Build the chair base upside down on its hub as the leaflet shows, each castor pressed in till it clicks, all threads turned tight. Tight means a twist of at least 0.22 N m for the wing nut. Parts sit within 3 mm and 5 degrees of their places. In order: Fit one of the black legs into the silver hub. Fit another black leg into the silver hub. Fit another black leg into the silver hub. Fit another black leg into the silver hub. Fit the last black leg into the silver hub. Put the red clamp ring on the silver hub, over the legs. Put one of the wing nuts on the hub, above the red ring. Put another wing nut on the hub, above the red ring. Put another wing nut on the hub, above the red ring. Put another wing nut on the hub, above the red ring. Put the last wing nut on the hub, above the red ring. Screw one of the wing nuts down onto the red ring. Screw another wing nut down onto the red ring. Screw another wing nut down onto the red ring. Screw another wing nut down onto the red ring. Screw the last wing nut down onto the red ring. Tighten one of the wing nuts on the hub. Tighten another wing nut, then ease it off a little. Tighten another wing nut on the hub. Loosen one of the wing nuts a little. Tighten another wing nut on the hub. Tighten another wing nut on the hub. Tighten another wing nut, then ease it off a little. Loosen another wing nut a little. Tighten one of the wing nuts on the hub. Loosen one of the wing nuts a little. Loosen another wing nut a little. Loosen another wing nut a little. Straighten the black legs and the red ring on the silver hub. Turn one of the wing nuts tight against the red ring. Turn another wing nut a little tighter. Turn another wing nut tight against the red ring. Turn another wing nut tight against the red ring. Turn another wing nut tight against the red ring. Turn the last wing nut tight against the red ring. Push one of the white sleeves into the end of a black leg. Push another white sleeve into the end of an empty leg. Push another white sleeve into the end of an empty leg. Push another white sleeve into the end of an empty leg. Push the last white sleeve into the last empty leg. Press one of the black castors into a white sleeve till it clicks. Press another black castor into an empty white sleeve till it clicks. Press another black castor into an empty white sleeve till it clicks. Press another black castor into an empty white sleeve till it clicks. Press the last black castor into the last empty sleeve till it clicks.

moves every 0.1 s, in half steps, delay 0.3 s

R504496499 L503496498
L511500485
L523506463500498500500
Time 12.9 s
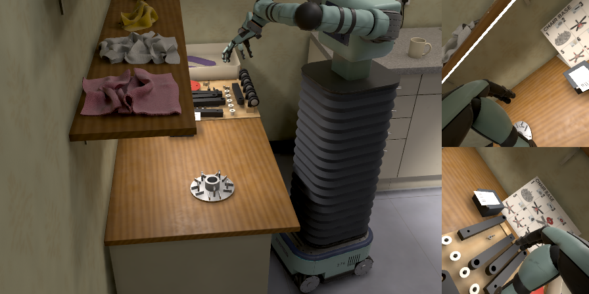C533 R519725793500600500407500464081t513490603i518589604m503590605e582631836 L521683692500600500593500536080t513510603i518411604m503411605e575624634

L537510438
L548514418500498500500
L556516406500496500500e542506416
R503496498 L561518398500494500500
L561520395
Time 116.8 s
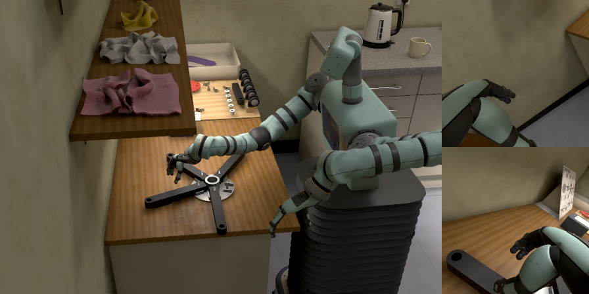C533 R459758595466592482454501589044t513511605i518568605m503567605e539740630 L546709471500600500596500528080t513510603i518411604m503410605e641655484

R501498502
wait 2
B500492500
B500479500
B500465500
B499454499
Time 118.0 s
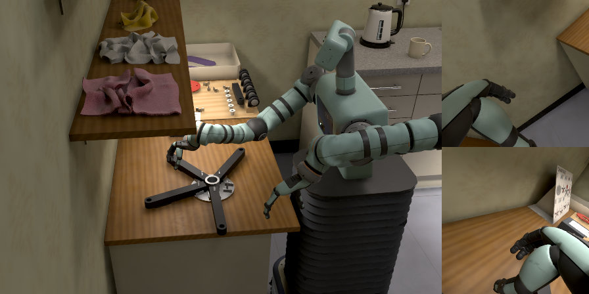C533 R457756617467593482454501589044t513511605i518568605m503567605e537739651 L544709493500600500596500528080t513510603i518411604m503410605e639654505

B500473500
B500487500
hold
hold
hold
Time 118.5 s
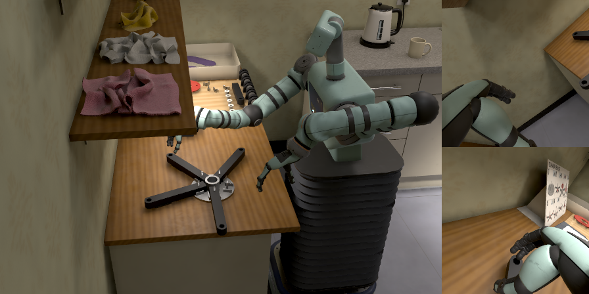C533 R455756642467592482454501589044t513511605i518568605m503567605e535739674 L541708518500600499596500528080t513510603i518411604m503410605e637655529

hold
hold
hold
hold
hold
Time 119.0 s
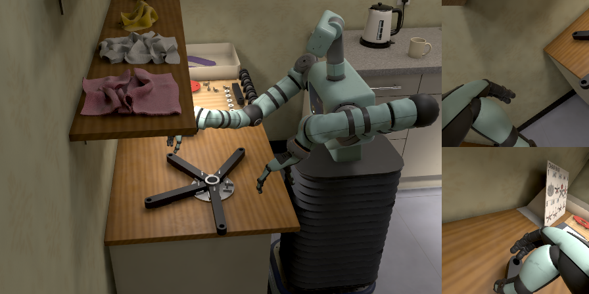C533 R455756641467593482454500589044t513511605i518568605m503567605e535739675 L541709517500600500596500528080t513510603i518411604m503410605e637655529

R513498525502494499500
R524500556501488497500
R534502581501484497500
R541502598504482495500e529556575
R545504608505478494500e532552585
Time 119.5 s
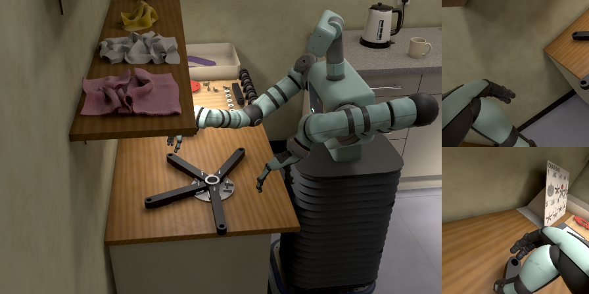C533 R456756644467593482452500588044t513511605i518568605m503567605e535741677 L541709517500600500596500528080t513510603i518411604m503410605e637655529

R547504611505476494500e536546592
R549504614505476494500e537536600
R550504616505476494500t500503500i499497500m500497500e541528603
R549504617505476494500t500504500i499498500m500499500e547520601
R549504617505474494500t500512498i499493499m500497499e553510602
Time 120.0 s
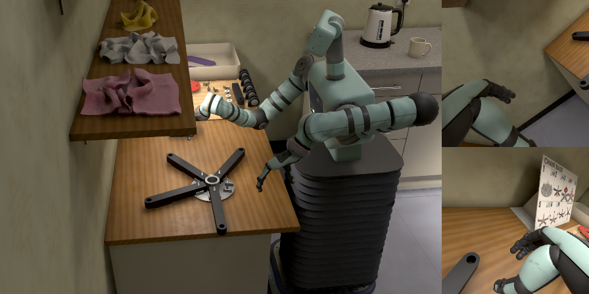C533 R467758670474594479437500577044t513511605i518568605m503567605e544756698 L541709517500600500596500528080t513510603i518411604m503410605e637655529

R550504616505474494500t500502500i500498500m500499500e558502603
R549504614505476494500t500509498i500493499m500496499e563494602
R549502614507476495500t500496500i500501500m500499500
R549502614505476497500
R548504613505476497500m500501501
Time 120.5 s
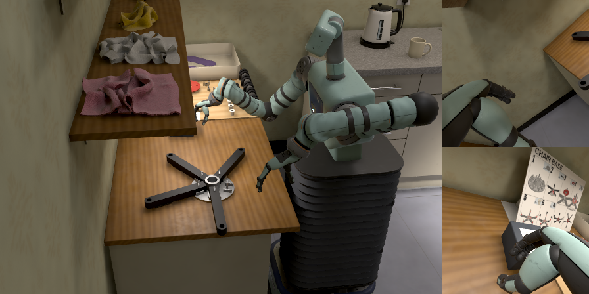C533 R481759701484596479420500560033t513519604i517563605m503565605e559761727 L541709517500600500596500528080t513510603i518411604m503410605e637655529

R548504613507476495500
R548504613508476497500e576480547
R550504611506476498500e571484533
R550504611506476498500e564482529
R550504611508476497500e553480524
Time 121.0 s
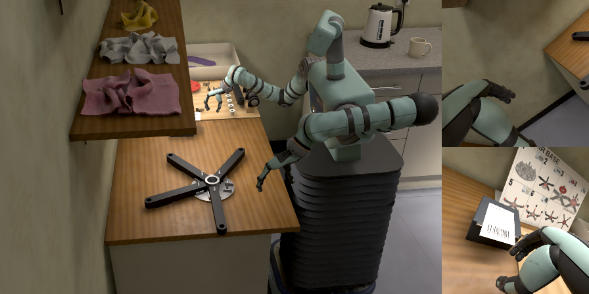C533 R494761733492598481408500539036t513515604i517563605m503564605e581755751 L541709518500600500596500528080t513510603i518411604m503410605e636655529

R550504611509476499500e542480519
R550504611507476500500e533482516
R549504610507476500500e523480516
R549504610509476499500e513478515
R546504602509478499500e503478515
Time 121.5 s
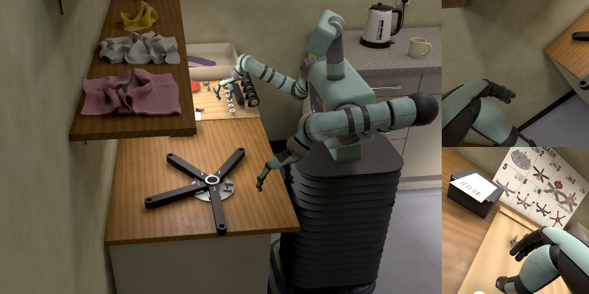C533 R508763764497599486401500516037t513515604i517564605m503564605e598750759 L541709518500600500596500528080t513510603i518411604m503410605e636655529

R541506588507482500500e497480517
R531506566506486498500e495484513
R522504546506490498500e491488508
R511500524
hold
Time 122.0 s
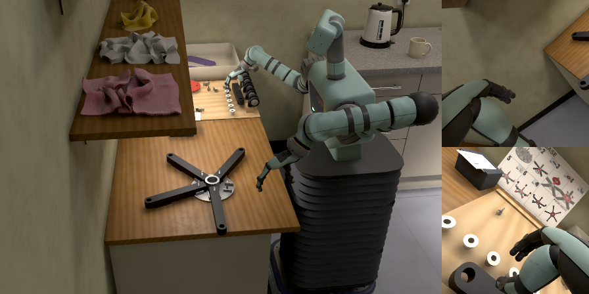C533 R520765793499600491400499495037t513515604i517564605m503564605e601745763 L541709518500600500596500528080t513510603i518411604m503410605e636655529

hold
R502498499500500500500
hold
hold
R507508500
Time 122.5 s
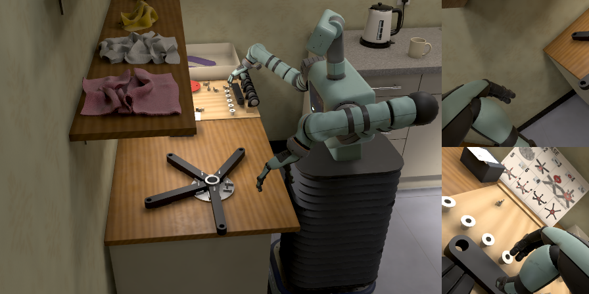C533 R523766800500600493400499490037t513515604i517564605m503564605e600743764 L541709518500600500596500528080t513510603i518411604m503410605e636655529

R511520502
R511524502
R508522502500498500500
R506520501
R503518501
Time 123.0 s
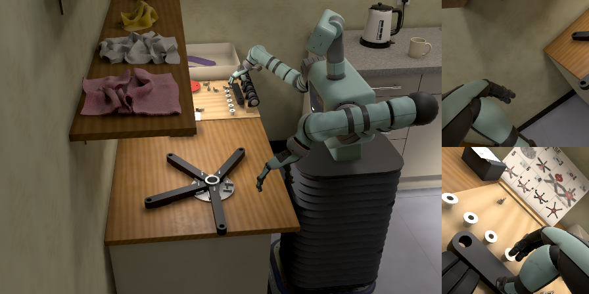C533 R524769800500600493400499490037t513515604i517564605m503564605e600744763 L541709518500600500596500528080t513510603i518411604m503410605e636655529

R502510499
R499500498
R494496499
R492498498
R493500497
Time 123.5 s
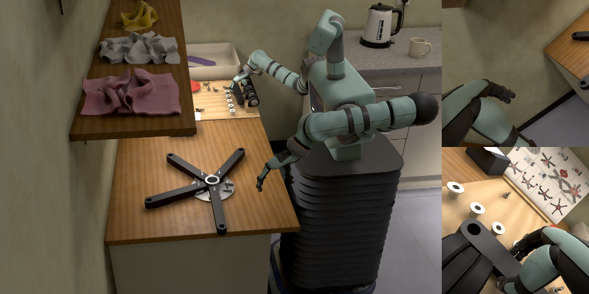C533 R525775800500600493401500489037t513515604i517564605m503564605e600747761 L541709518500600500596500528080t513510603i518411604m503410605e636655529

R497502499t500502501
R500502500
R500502500
R502504499t500504500
Rt500505500
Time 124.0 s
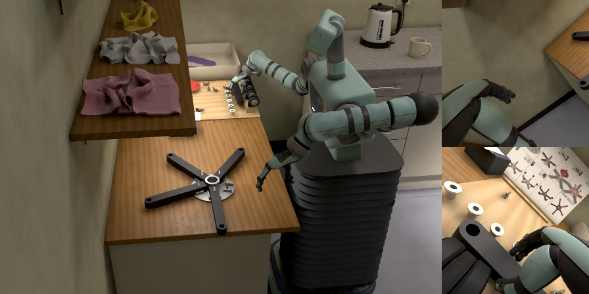C533 R523775800500600493401500489039t513512604i517564605m503564605e599747761 L541709518500600500596500528080t513510603i518411604m503410605e636655529

hold
Rt501503499i500498500m500497500
Rt501502499i500496500m500495500
Rt501501500m500495500
Ri500496500m500495500
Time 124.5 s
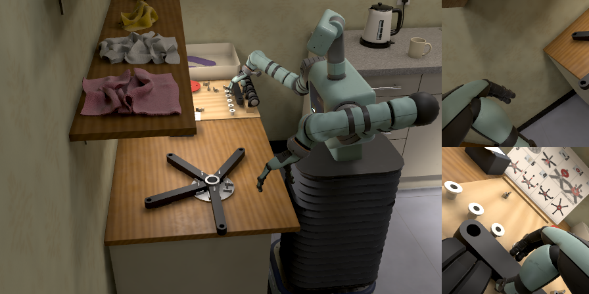C533 R523775800501600493401500489039t512512605i517564605m503564605e599747761 L541709517500600500596500528080t513510603i518411604m503410605e636655529

Rt500501500i500496500m500495500
Ri500496500m500495500
Ri500496500m500495500
Ri501496500m500499500
Ri501496500
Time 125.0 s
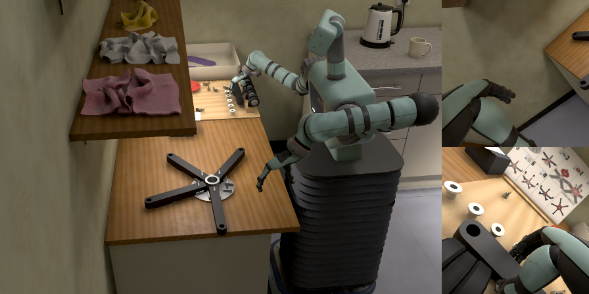C533 R523775800501600493401500489033t512511604i517557605m503556605e599747761 L541709517500600500596500528080t513510603i518411604m503410605e636655529

Rt501507500i500499500m500497499
Rt502516498i499494498m500494498
Rt502524496i499488496m500491497
Rt502526494i499487495
R501500502t502526494i500486495m501490496
R501496502
R501490502
R503480501t502526494
R502456499
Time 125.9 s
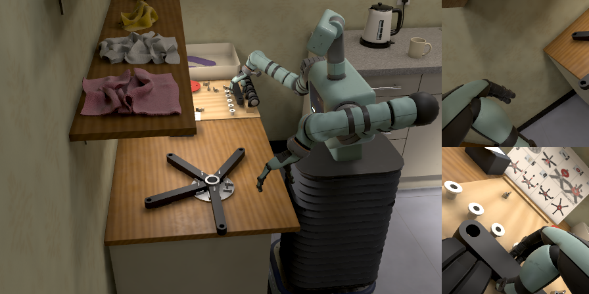C533 R523775800501600493401500489029t512513604i517554605m503554606e599747761 L541709517500600500596500528080t513510603i518411604m503410605e636655529

R502432499e502476518
R503418498
R502414496
R502426499
R502444499
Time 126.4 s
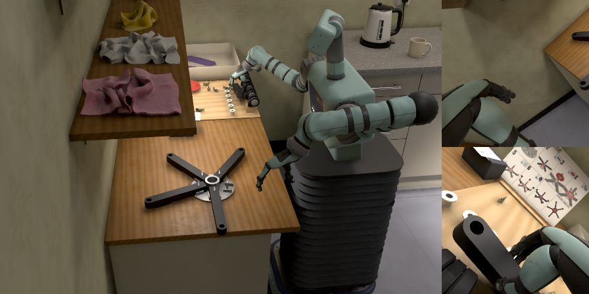C533 R523767800500600493401500489029t512513604i519554605m504554606e600743764 L541709518500600500596500528080t513510603i518411604m503410605e636655529

R502468499
hold
hold
hold
hold
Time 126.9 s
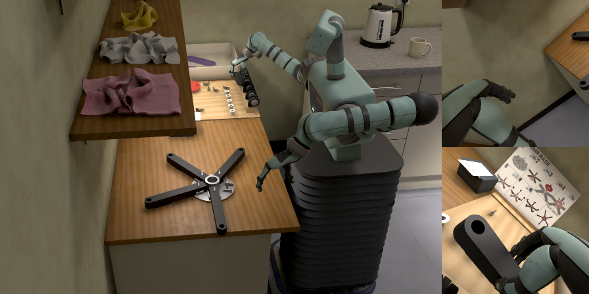C533 R523751800500600493401500489029t512513604i519554605m504554606e601734769 L541709518500600500596500528080t513510603i518411604m503410605e636655529

hold
hold
R502494496
hold
hold
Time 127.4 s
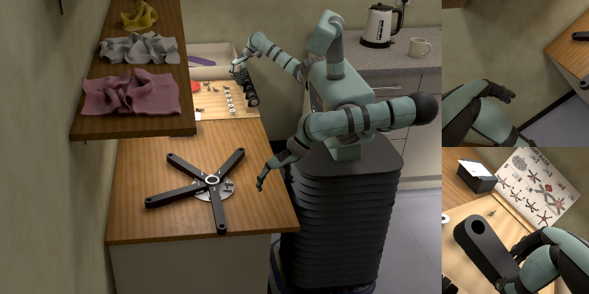C533 R523751800500600493401500489029t512513604i519554605m504554606e601734769 L541709518500600500596500528080t513510603i518411604m503410605e636655529

hold
R503488498
R502480499t503526494i498486495
R502474499
R503474498
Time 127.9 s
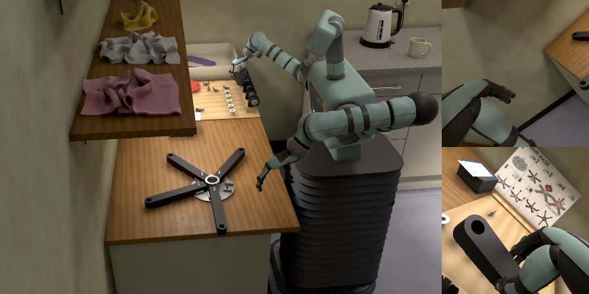C533 R523751800500600493401500489029t512513604i519554605m504554606e601734769 L541709518500600500596500528080t513510603i518411604m503410605e636655529

R503482498
hold
hold
hold
B500502500
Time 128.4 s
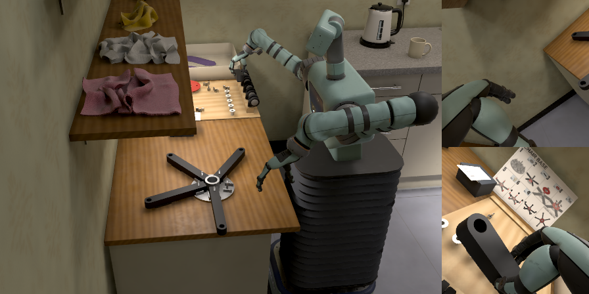C533 R523746800500600493401500489028t513513605i517554605m504554606e601732771 L541709518500600500596500528080t513510603i518411604m503410605e636655529

B500510500
B500522500
B500533500
B499543500
B499551500
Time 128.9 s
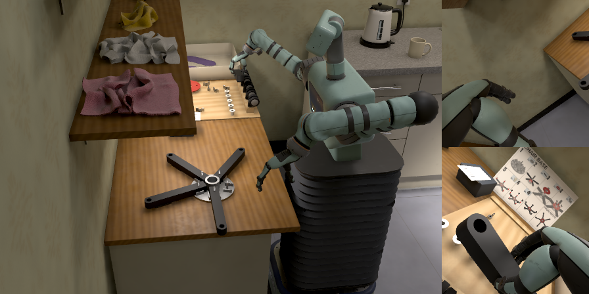C533 R523747799500600492401500489028t513513605i517554605m504554606e601731769 L541708518500600500596500528080t513510603i518411604m503410605e636655527

B500557500
Rt501526493 B500561500
B499563500
B499563500
B499562500
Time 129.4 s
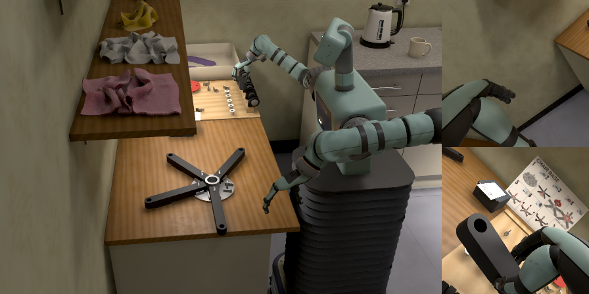C533 R526746773500600493401499489028t513513605i517554605m504554606e604731744 L544709491500600500596500528080t513510603i518411604m503410605e639655502

B500557500
B500550500
Rt500525494 B499542500
B500533500
B500522500
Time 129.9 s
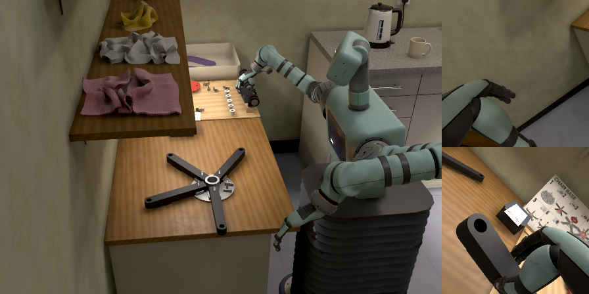C533 R530746738500600493401499489028t513513604i517554605m504554606e608731710 L548709456500600500596500528080t513510603i518411604m503410605e643655469

B500511500
hold
hold
hold
hold
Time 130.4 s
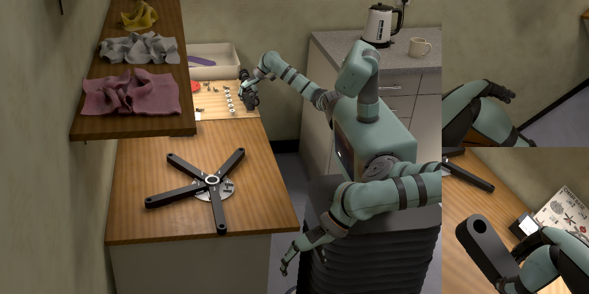C533 R532746722500600493401500489028t512513604i517554605m504554606e610732694 L550709440500600500596500528080t513510603i518411604m503410605e645655453

hold
hold
hold
hold
hold
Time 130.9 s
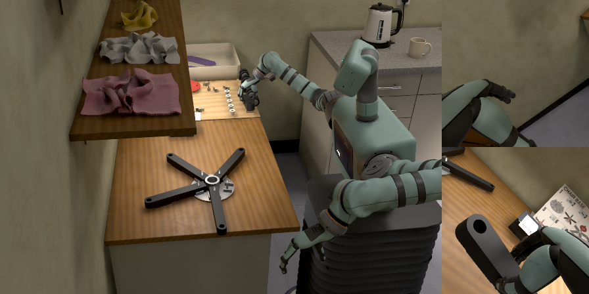C533 R532747723500600493401500489028t512513604i517554605m504554606e610731694 L550709441500600500596500528080t513510603i518411604m503410605e645655453

R505496475503492501500
R507500447503484501500
R506502423504478499500
R506504406506472501500
R509506392504468502500e519526485
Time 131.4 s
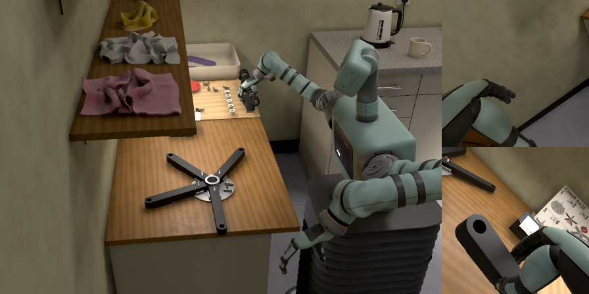C533 R532747721500600494401500487028t512513604i517554605m504554606e610732694 L549709442500600500596500528080t513510603i518411604m503410605e645655453

R510508387504464502500e513526484
R508508385506462501500e511520488
R510508384505464504500e507518488
R510508384505464504500e502518489
R510506384504464502500e493516490
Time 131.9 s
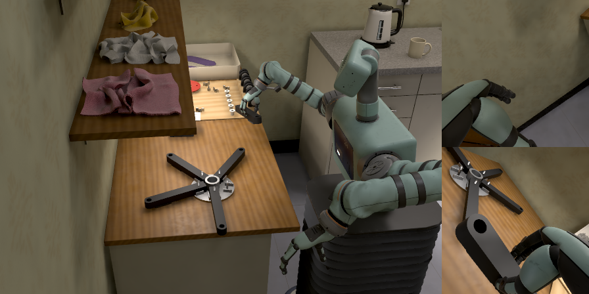C533 R533750696500600499408500461028t512513604i517554605m504554606e616738691 L550709441500600500596500528080t513510603i518411604m503410605e645655453

R509506382502464503500e484516491
R510508384503462505500e479518490
R510508384503462505500e470518492
R510508384503464505500e463516492
R510508384502464506500e453518488
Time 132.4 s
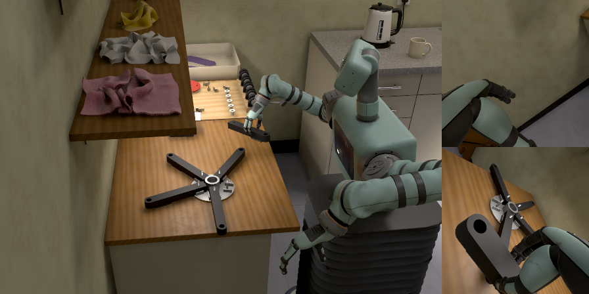C533 R535753667498600505424501435028t512513604i517554605m504554606e615743688 L550709441500600500596500528080t513510603i518411604m503410605e645655453

R510506384501464504500e444520485
R511508386501464504500e435522479
R511508388502464506500e429524471
R508508398502468506500e431528467
R507508411499472506500
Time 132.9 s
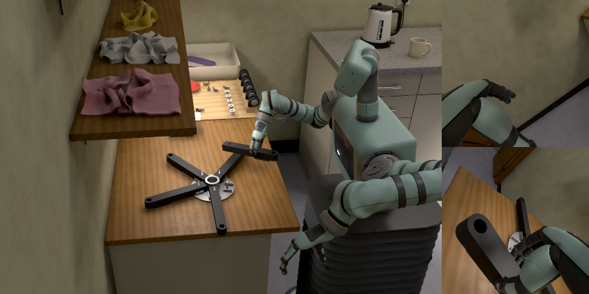C533 R537757632491599507454502411028t512513604i517554605m504554606e603747685 L550709441500600500596500528080t513510603i518411604m503410605e645655453

R507508432498478504500
R507506454499484503500t500525494i500486496
R506502477499492503500
hold
hold
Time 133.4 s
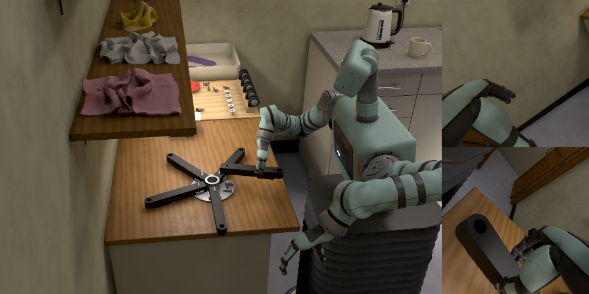C533 R538760606485599505480502402028t512513604i517554605m504554606e586753676 L549709441500600500596500528080t513510603i518411604m503410605e645655453

hold
hold
hold
R501496502
hold
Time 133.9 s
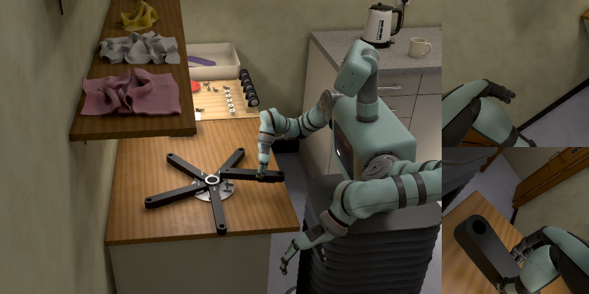C533 R539761603484599504483501401028t511513604i517554605m504554606e585754674 L550709441500600500596500528080t513510603i518411604m503410605e645655453

R501496502
hold
hold
R503506501498500504500
R503514501496500505500
R503510501e521518485
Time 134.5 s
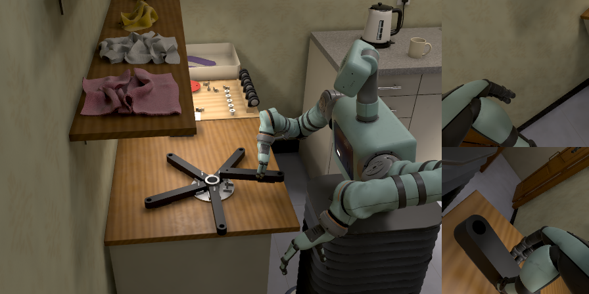C533 R539761603484599504483501401028t511513604i517554605m504554606e585754674 L550709441500600500596500528080t513510603i518411604m503410605e645655453

R503504501
hold
R503498501t502525494i500486495
hold
hold
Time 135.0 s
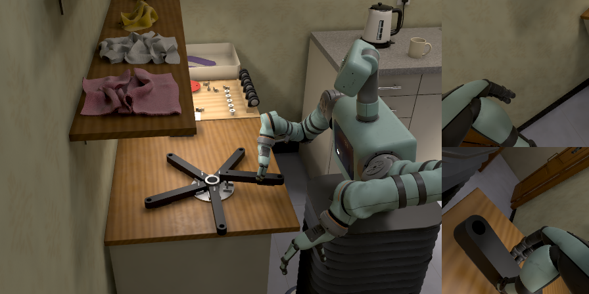C533 R539764603482598502483499401028t511513604i517554605m504554606e590758672 L550709441500600500596500528080t513510603i518411604m503410605e645655453

R503498501499500503500
R503500501
R503500501501500502500
R502500499501500502500
R502500499
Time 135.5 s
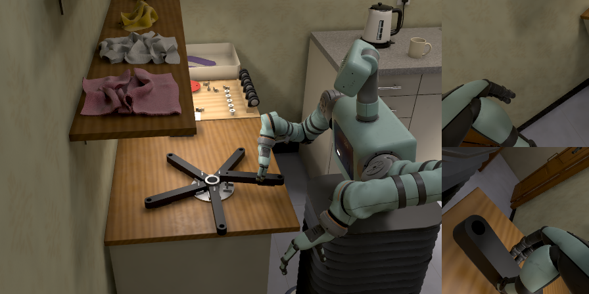C533 R539765603481598502483499401028t511513604i518554605m504554606e590758671 L550709441500600500596500528080t513510603i518411604m503410605e645655453

R504498502t503525494
hold
R502498503
hold
R498498501
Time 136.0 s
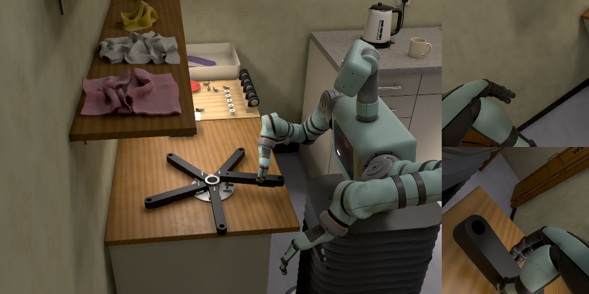C533 R539766603481598503483499401028t512513604i518554605m504554606e592759671 L550709441500600500596500528080t513510603i518411604m503410605e645655453

R500502500
R503506501
R503506501
R503508501
R503508501
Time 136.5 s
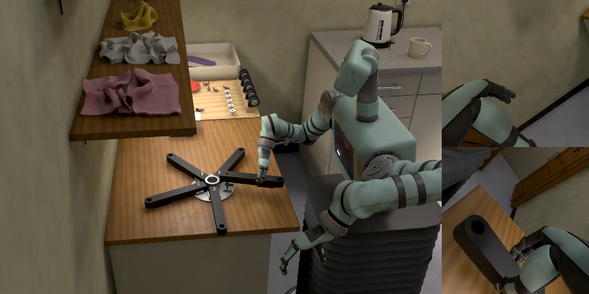C533 R539767603481598503483499401028t512513604i518554605m504554606e592759671 L550709441500600500596500528080t513510603i518411604m503410605e645655453

R503508501
hold
hold
R501496502
hold
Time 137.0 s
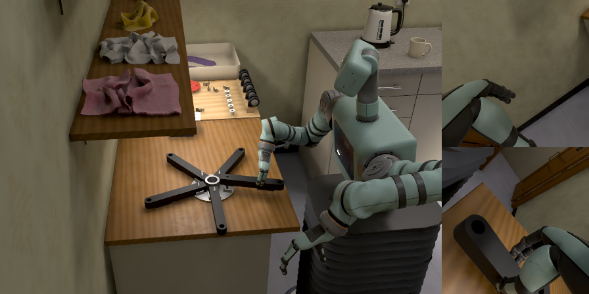C533 R539770603481598503483499401028t512513604i518554605m504554606e595761669 L550709441500600500596500528080t513510603i518411604m503410605e645655453

hold
R500492500501500497500
R500486500499500496500
Rt503526494
R501492502499500498500
R503496501
hold
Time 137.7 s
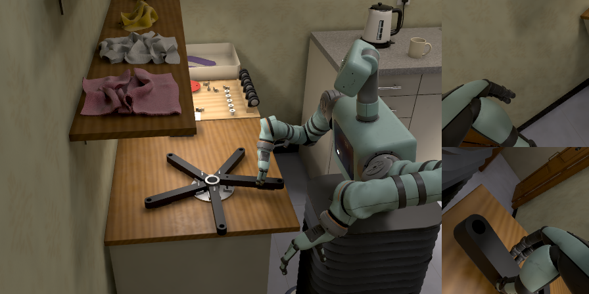C533 R539769603483598502483500401028t512513604i518554605m504554606e593760670 L550709441500600500596500528080t513510603i518411604m503410605e645655453

R504498502
hold
R502496503e501506494
R501496502e501506494
R500498500
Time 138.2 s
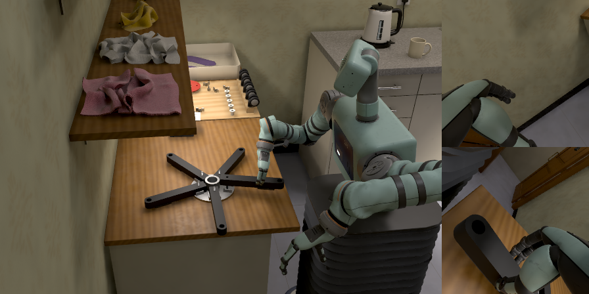C533 R539769603484599502483499401028t512513605i518554605m504554606e593760671 L550709441500600500596500528080t513510603i518411604m503410605e645655453

R500498500
R502498499
hold
R502498499
hold
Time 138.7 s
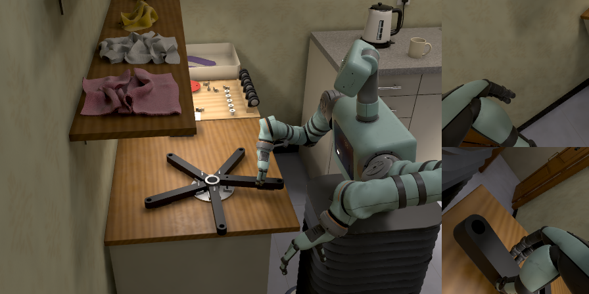C533 R539769603484599502483499401028t513513605i518554605m504554606e593760670 L550709441500600500596500528080t513510603i518411604m503410605e645655453

R504498499
hold
R504498502
R502498503
hold
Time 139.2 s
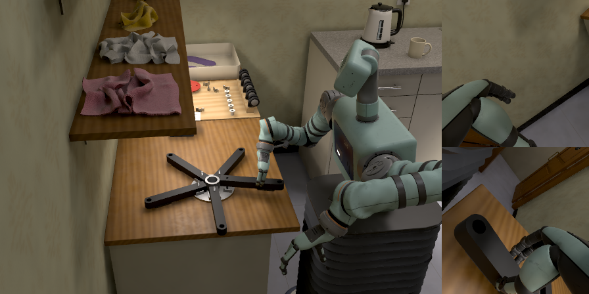C533 R539770603484599502483499401028t513513605i518554605m504554606e594761669 L550709441500600500596500528080t513510603i518411604m503410605e645655453

hold
hold
R503504501501500502500
R503510501502498503500
R503512501
R503512501502500503500
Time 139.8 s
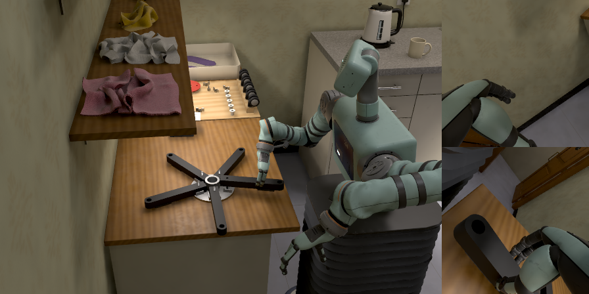C533 R539770603484599502483499401028t513513605i518554605m504554606e594761669 L550709441500600500596500528080t513510603i518411604m503410605e645655453

R501512502
R503512501
R503510501
R503506501499500503500
R501502502
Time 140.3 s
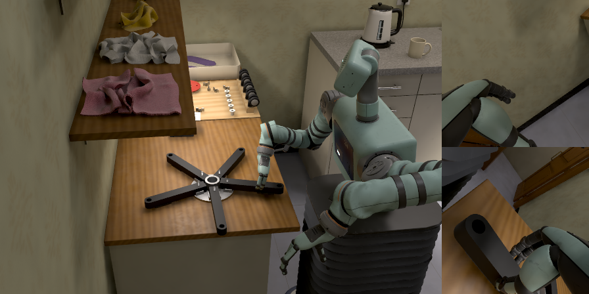C533 R539774603482598503484500401028t513513605i518554605m504554606e597763667 L550709441500600500596500528080t513510603i518411604m503410605e645655453

hold
hold
R502496503
R503494505500498500500e503502498
Re502504496
R503496501
